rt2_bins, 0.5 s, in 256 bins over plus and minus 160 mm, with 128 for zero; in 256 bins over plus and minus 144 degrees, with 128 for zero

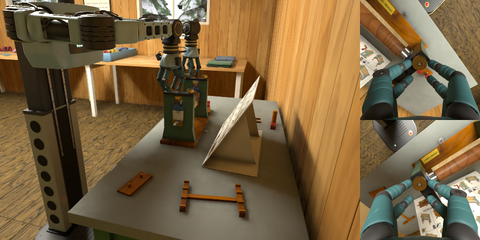R 467 41 244, 0 0 -100, 54 84 0, 29, tips 19 -22 132, 19 23 131, -19 23 131, -19 -22 131. L 463 365 243, 0 0 -100, -73 68 0, 29, tips 19 22 131, 19 -23 131, -19 -22 131, -19 22 131. Base. Camera 778 -890 481, -26 90 -36, 96 28 1

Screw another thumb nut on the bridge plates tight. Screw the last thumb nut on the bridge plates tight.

0 126 126 128 128 128 119 232 128 131 127 128 124 127 128 123 127 128 134 126 129 126 128 128 128 119 193 128 127 128 128 128 128 128 131 128 128 125 128 128 128 128
